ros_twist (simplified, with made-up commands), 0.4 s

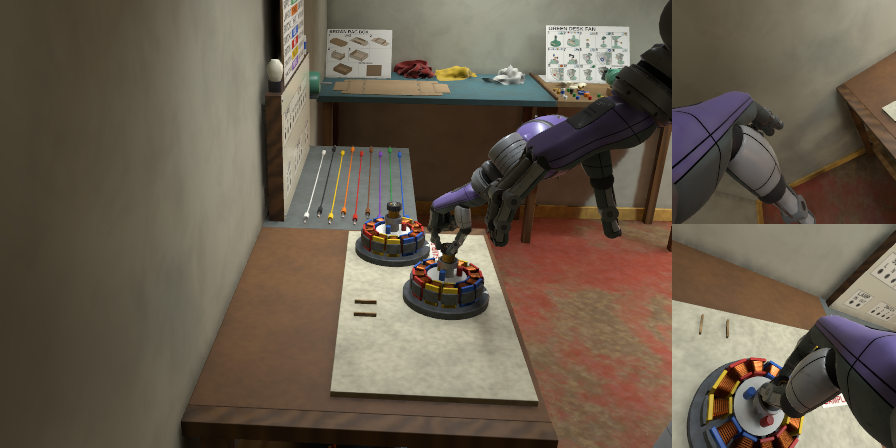R 422 -321 129, 1 1 -100, 82 -57 1, 6, tips 29 34 122, 15 65 125, 6 45 63, -10 43 56. L 421 243 414, 0 0 -100, -100 0 0, 96, tips 15 12 123, 21 -106 124, 4 -106 125, -13 -107 122. Base. Camera 645 870 684, 0 -92 -39, -100 0 1

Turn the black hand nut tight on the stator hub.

right_twist: {linear: {x: 0.000, y: 0.001, z: 0.001}, angular: {x: 0.00, y: 0.00, z: -0.31}}
right_gripper: {position: 0.000}
right_thumb: {thumb_x: -0.010, thumb_y: 0.002, thumb_z: 0.001}
right_index: {index_x: 0.000, index_y: 0.000, index_z: 0.000}
right_middle: {middle_x: 0.000, middle_y: 0.000, middle_z: 0.000}
right_ring: {ring_x: 0.000, ring_y: 0.000, ring_z: 0.000}
left_twist: {linear: {x: 0.000, y: 0.000, z: 0.000}, angular: {x: 0.00, y: 0.00, z: 0.00}}
left_gripper: {position: 0.096}
left_thumb: {thumb_x: 0.000, thumb_y: 0.000, thumb_z: 0.000}
left_index: {index_x: 0.000, index_y: 0.000, index_z: 0.000}
left_middle: {middle_x: 0.000, middle_y: 0.000, middle_z: 0.000}
left_ring: {ring_x: 0.000, ring_y: 0.000, ring_z: 0.000}
cmd_vel: {linear: {x: 0.000, y: 0.000}, angular: {z: 0.000}}
